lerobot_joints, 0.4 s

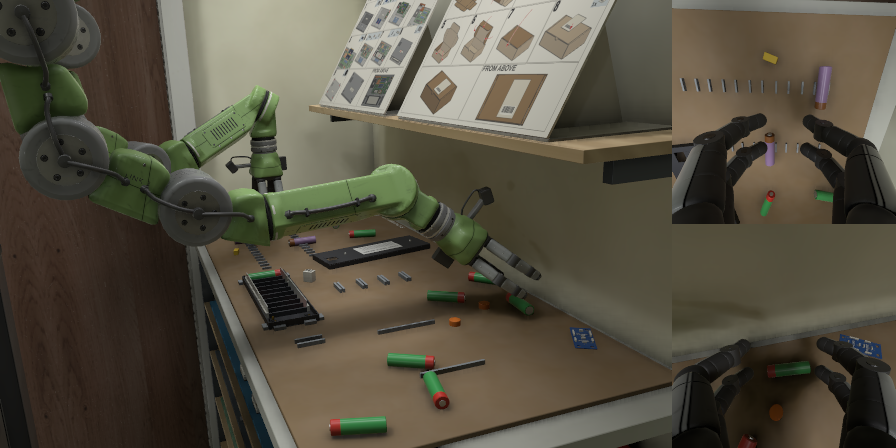R joints -2 6 42 45 151 49 -82, 752 -215 929, 78 -15 -61, -20 -98 0, 74, tips 18 -45 147, 18 45 147, -18 45 147, -18 -45 147. L joints 21 -12 60 66 116 152 6, 464 344 945, 0 0 -100, 0 100 0, 40, tips 18 28 147, 18 -27 147, -18 -27 147, -18 28 147. Torso joints 767. Base. Camera 184 -1042 1279, 29 92 -25, 95 -32 -5
{"right_j1.pos": -2.5, "right_j2.pos": 6.1, "right_j3.pos": 42.0, "right_j4.pos": 45.2, "right_j5.pos": 150.8, "right_j6.pos": 49.4, "right_j7.pos": -82.3, "right_grip.pos": 58, "right_thumb_x.pos": 18.3, "right_thumb_y.pos": -45.0, "right_thumb_z.pos": 146.5, "right_index_x.pos": 18.4, "right_index_y.pos": 44.7, "right_index_z.pos": 147.0, "right_middle_x.pos": -18.4, "right_middle_y.pos": 44.7, "right_middle_z.pos": 147.0, "right_ring_x.pos": -18.4, "right_ring_y.pos": -45.3, "right_ring_z.pos": 146.5, "left_j1.pos": 20.9, "left_j2.pos": -11.8, "left_j3.pos": 60.0, "left_j4.pos": 66.3, "left_j5.pos": 116.5, "left_j6.pos": 151.9, "left_j7.pos": 5.5, "left_grip.pos": 31, "left_thumb_x.pos": 18.4, "left_thumb_y.pos": 28.1, "left_thumb_z.pos": 146.8, "left_index_x.pos": 18.4, "left_index_y.pos": -27.4, "left_index_z.pos": 146.7, "left_middle_x.pos": -18.4, "left_middle_y.pos": -27.4, "left_middle_z.pos": 146.7, "left_ring_x.pos": -18.4, "left_ring_y.pos": 28.0, "left_ring_z.pos": 146.5, "t1.pos": 767.1, "forward.pos": 0.0, "left.pos": 0.0, "turn_left.pos": 0.0}

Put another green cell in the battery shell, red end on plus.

{"right_j1.pos": -1.2, "right_j2.pos": 10.0, "right_j3.pos": 38.0, "right_j4.pos": 42.4, "right_j5.pos": 151.7, "right_j6.pos": 44.3, "right_j7.pos": -80.5, "right_grip.pos": 59, "right_thumb_x.pos": 18.3, "right_thumb_y.pos": -45.1, "right_thumb_z.pos": 146.5, "right_index_x.pos": 18.4, "right_index_y.pos": 45.0, "right_index_z.pos": 146.9, "right_middle_x.pos": -18.4, "right_middle_y.pos": 44.9, "right_middle_z.pos": 147.0, "right_ring_x.pos": -18.4, "right_ring_y.pos": -45.2, "right_ring_z.pos": 146.5, "left_j1.pos": 20.9, "left_j2.pos": -11.8, "left_j3.pos": 60.1, "left_j4.pos": 66.3, "left_j5.pos": 116.4, "left_j6.pos": 152.0, "left_j7.pos": 5.5, "left_grip.pos": 32, "left_thumb_x.pos": 18.4, "left_thumb_y.pos": 28.3, "left_thumb_z.pos": 146.8, "left_index_x.pos": 18.4, "left_index_y.pos": -28.4, "left_index_z.pos": 146.6, "left_middle_x.pos": -18.4, "left_middle_y.pos": -28.4, "left_middle_z.pos": 146.6, "left_ring_x.pos": -18.4, "left_ring_y.pos": 28.4, "left_ring_z.pos": 146.6, "t1.pos": 767.1, "forward.pos": -0.2, "left.pos": 0.0, "turn_left.pos": 0.0}
